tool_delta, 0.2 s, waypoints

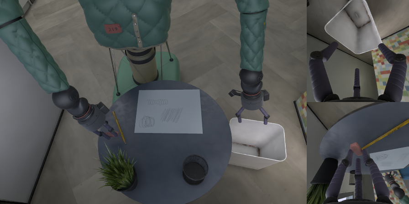R -242 723 311, 33 94 -12, -16 18 97, 26. L 358 854 414, 24 93 -27, 35 18 92, 102. Camera 1259, -9 85 52, 99 10 0

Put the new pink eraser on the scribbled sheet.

R448518513504502512482
